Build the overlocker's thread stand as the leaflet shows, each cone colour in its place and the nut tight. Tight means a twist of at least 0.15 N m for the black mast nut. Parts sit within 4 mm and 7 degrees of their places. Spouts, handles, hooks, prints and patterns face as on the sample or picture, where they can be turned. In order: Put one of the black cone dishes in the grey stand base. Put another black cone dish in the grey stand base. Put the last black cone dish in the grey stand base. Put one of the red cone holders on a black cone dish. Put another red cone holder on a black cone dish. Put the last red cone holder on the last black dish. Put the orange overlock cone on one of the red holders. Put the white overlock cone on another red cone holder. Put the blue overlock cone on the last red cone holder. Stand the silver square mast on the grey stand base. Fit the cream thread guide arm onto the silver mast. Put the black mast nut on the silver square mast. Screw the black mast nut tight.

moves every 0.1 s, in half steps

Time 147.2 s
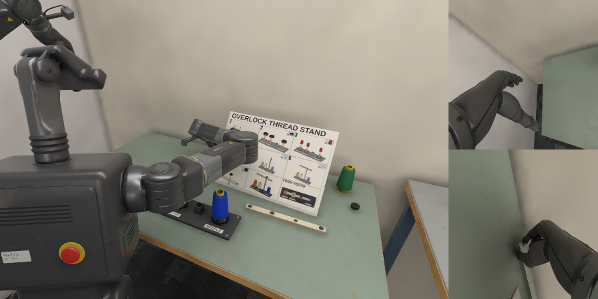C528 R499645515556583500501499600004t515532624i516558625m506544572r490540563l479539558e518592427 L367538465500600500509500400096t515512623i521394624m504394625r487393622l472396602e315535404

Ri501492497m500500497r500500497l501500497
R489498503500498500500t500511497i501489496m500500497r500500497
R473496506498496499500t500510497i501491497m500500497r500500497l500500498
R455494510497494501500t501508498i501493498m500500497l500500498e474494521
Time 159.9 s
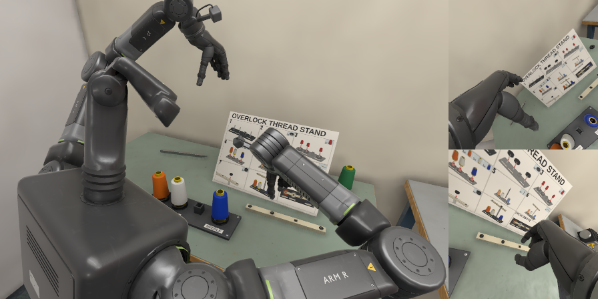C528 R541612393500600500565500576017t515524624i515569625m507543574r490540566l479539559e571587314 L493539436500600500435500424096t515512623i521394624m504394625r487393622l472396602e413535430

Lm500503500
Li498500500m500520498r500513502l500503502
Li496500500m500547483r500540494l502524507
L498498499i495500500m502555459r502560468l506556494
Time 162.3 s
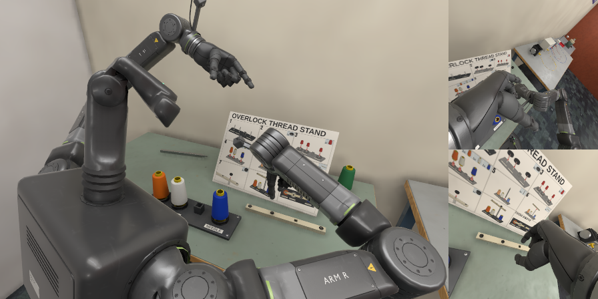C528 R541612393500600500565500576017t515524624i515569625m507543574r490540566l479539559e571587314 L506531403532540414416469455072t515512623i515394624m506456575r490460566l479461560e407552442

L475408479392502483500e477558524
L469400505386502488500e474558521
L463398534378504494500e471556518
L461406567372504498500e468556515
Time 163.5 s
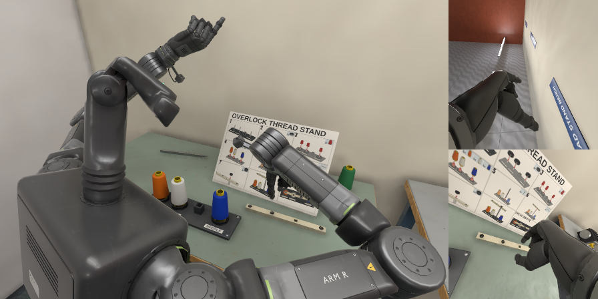C528 R541612393500600500565500576017t515524624i515569625m507543574r490540566l479539559e571587314 L487501460545431557424504564072t515512623i515394624m506456575r490460566l479461560e383579446

L464584570367514507500e458504486
L463598549372510506500e452502484
L460606533376506506500e457502484
L462616519384500506500e465508486
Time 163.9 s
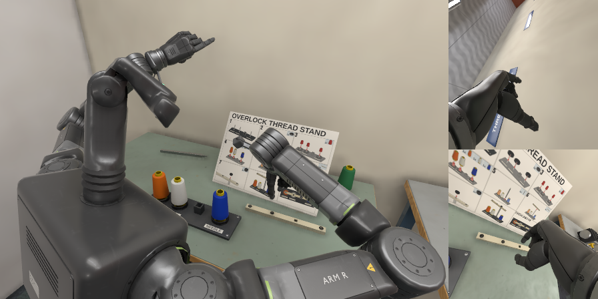C528 R541612393500600500565500576017t515524624i515569625m507543574r490540566l479539559e571587314 L479524473552504585427554542072t515512623i515394624m506456575r490460566l479461560e374581443

L463618511392492509500
L463624505402486516500
L461622502413484522500
L461616498424484526500
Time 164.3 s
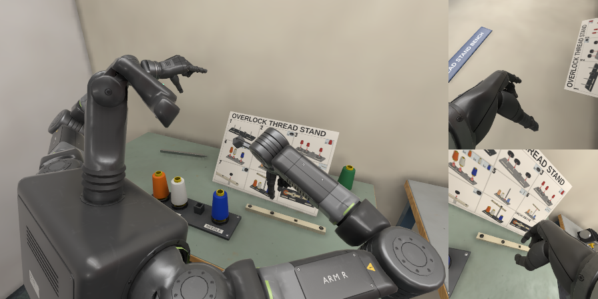C528 R541612393500600500565500576017t515524624i515569625m507543574r490540566l479539559e571587314 L471552475543563565421561493072t515512623i515394624m506456575r490460566l479461560e369582440

L461610491432484528500e496512499
L461600485440486529500e502512501
L460588481446488529500e502510501
L459576476453488527500e500508500
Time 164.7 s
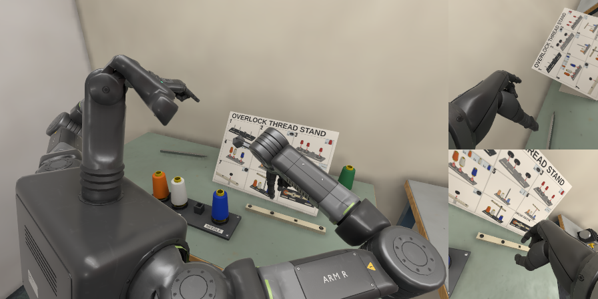C528 R541612393500600500565500576017t515524624i515569625m507543574r490540566l479539559e571586314 L462575471523592533414535463072t515512623i515394624m506456575r490460566l479461560e367584440

L462562475460490525500e501510503
L466550476467492523500
L470538477473494518500
L475526479478496516500
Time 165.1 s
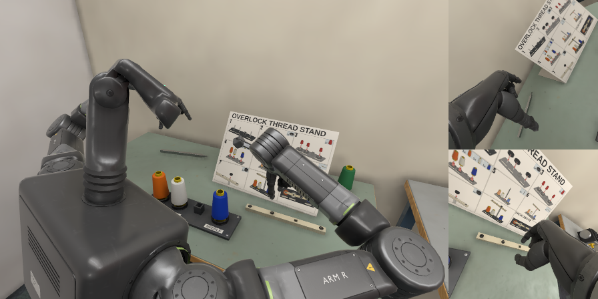C528 R541612394500600500565500576017t515524624i515569625m507543574r490540566l479539559e571587314 L455587466507599509413510452072t515512623i515394624m506456575r490460566l479461560e367585439

L479520481483498513500
L487514487489500509500
L494506494494498504500
hold
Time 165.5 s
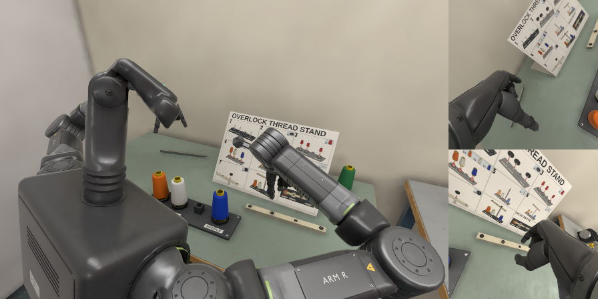C528 R541612393500600500565500576017t515524624i515569625m507543574r490540566l479539559e571587314 L451590463500600500413500450072t515512623i515394624m506456575r490460566l479461560e366586439

L501496496500500500500
hold
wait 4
L503498497
hold
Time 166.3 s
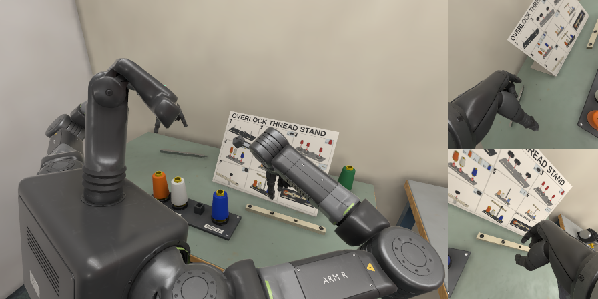C528 R541612393500600500565500576017t515524624i515569625m507543574r490540566l479539559e571587314 L451590463500600500413500450072t515512623i515394624m506456575r490460566l479461560e367586439

L501498496
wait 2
L501506509501496503500t500499500i500501500
L502516520504490506500t500494502i500506502
L503526530506484508500t500489501i500511501
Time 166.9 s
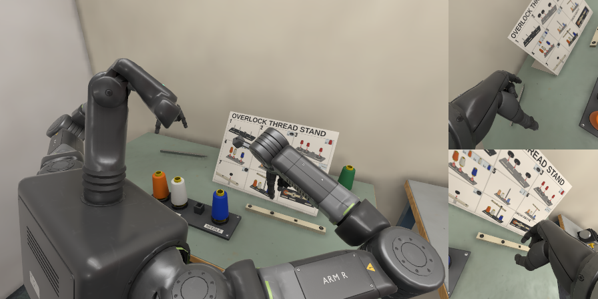C528 R541612393500600500565500576017t515524624i515569625m507543574r490540566l479539559e571587314 L452592465498600501415499448069t515510624i515397624m506456575r490460566l479461560e367586440

L502532539508480509500t500485501i500515501
L502538545509478511500i500511500
L503542549511476512500t500490500i500510500
L504542552511474512500t500489500i500512500
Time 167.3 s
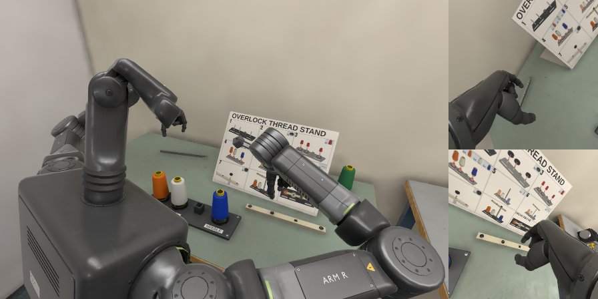C528 R541612393500600500565500576017t515524624i515569625m507543574r490540566l479539559e571587314 L452600475490599505424496435045t515495625i515413626m506456575r490460566l479461560e370588441

L504542552511474512500t500488500i500511500
L505542550510476514500t500490500i500511500
L502544551510476514500t500491500
L502544551511474512500t500491500i500506500
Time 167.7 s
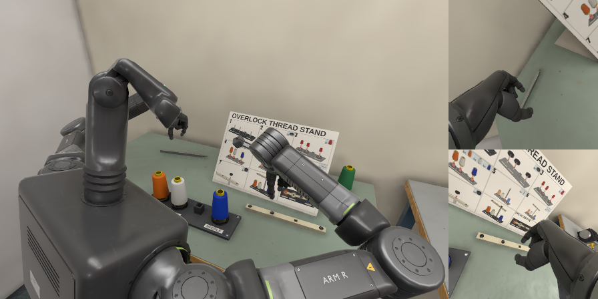C528 R541612393500600500565500576017t515524624i515569625m507543574r490540566l479539559e571587314 L452609486480597509437494422025t515481625i515427626m506456575r490460566l479461560e376590444

L504544552511474512500t500500499
L504544552511474512500t500495498i500510498m500500498r500500499l500500499
L504544552511476512500t500499500i500502500m500500499r499500500l499500500
L502546551510476514500t500492499i500506499m500500499r500500499l500500499
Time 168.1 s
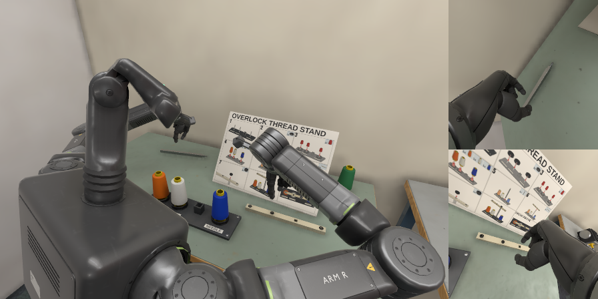C528 R541612393500600500565500576017t515524624i515569625m507543574r490540566l479539559e571587314 L452619498470595511453495412016t515476624i515434625m506456573r490460565l479461559e383593446

L503544549510476514500t500501501i500497501m500500501r500500501l500500501
L503542547511476512500t500500501
L503538541511478510500t500502501
L502532532508482509500
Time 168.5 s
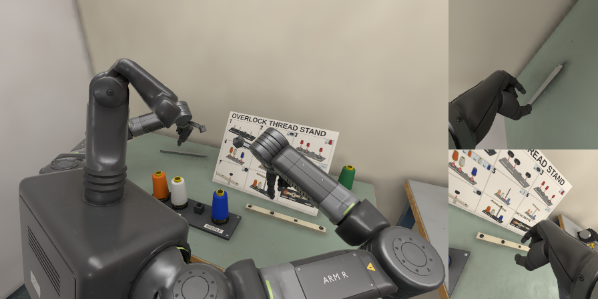C528 R541612393500600500565500576017t515524624i515569625m507543574r490540566l479539559e571587314 L452628508460591511469498405016t515475625i516432626m506456574r490460566l478461560e392596448

L503528524506486508500
L501518515505492504500
L501512511505494504500
L498506506
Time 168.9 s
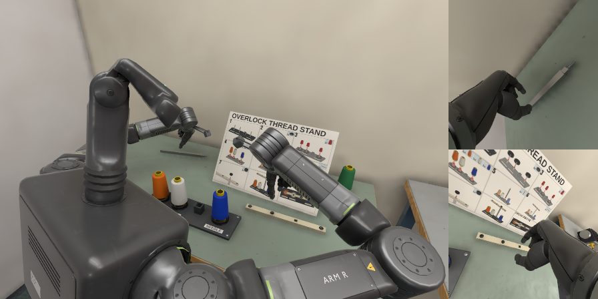C528 R541612393500600500565500576017t515524624i515569625m507543574r490540566l479539559e571587314 L452633512455589510477499403016t515475625i516432626m506456574r490460566l478461560e397598448

L499504502502496501500
hold
hold
hold
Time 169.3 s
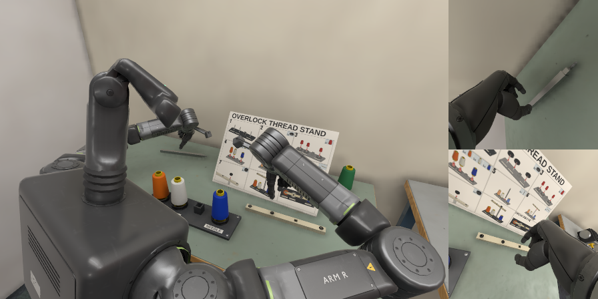C528 R541612393500600500565500576017t515524624i515569625m507543574r490540566l479539559e571587314 L452634513455588510478500402016t515475625i516432626m506456574r490460566l478461560e398598448

L501510496
L501526498499502502500
L501538498
L501540498t500495500i500504500
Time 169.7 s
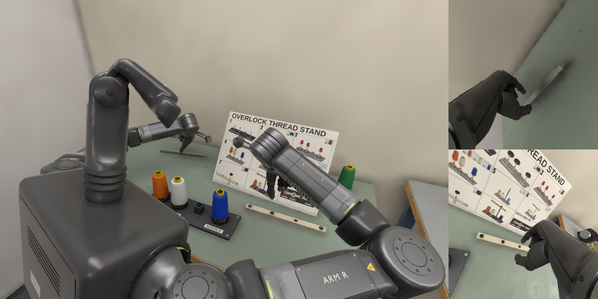C528 R541612393500600500565500576017t515524624i515569625m507543574r490540566l479539559e571587314 L453640513454588510477499403016t515475625i516432626m506456574r490460566l478461560e398600448

L501534498t500493500i500506500
L499524497i500506500e503504497
L499510497t500495500i500506500
Lt500495500i500506500
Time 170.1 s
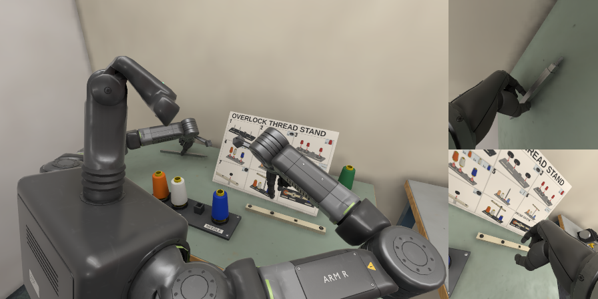C528 R541612393500600500565500576017t515524624i515569625m507543574r490540566l479539559e571586314 L453645513454588510478500403005t515468625i516439626m506456574r490460566l478461560e398601448

Lt500495500i501507500
Lt500494499i501502499
Lt500495498i501507497r500500499l500500499
Lt501489496i502513495m500500497r500500497l501500498
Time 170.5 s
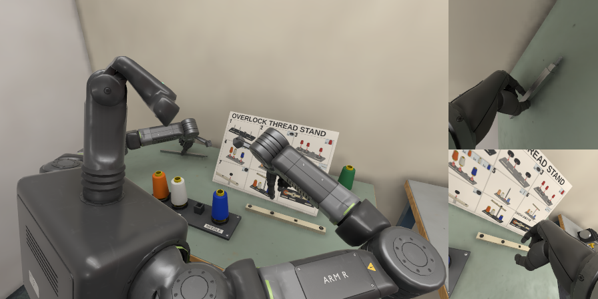C528 R541612393500600500565500576017t515524624i515569625m507543574r490540566l479539559e571587314 L453645513454588511478500403002t515465625i515440626m506456574r490460566l478461560e398602448

Lt501484494i503520493l501500497
Lt502483494m500500497r500500497
Lm500500497r500500497l501500497
L499490497m500500497r500500497
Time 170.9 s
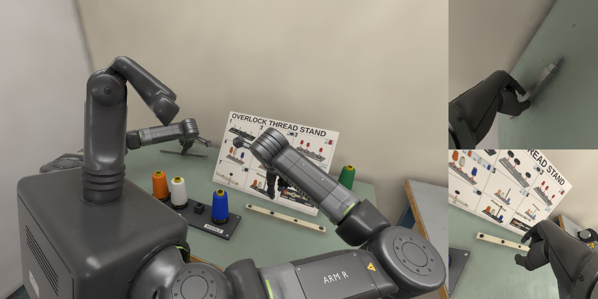C528 R541612393500600500565500576017t515524624i515569625m507543574r490540566l479539559e571587314 L453645513454588511478500403001t515465624i516441626m506456570r490460562l479461556e398602448

L499472497m500500497r500500497l501499498
L501448498496504499500t501485495i503516494m500500497r500500497l500500498
L499430497491510495500t501491497i502511497m500500497l500500498
L499422496484516491500t500492497i501509497m500500497r500499498l500500498
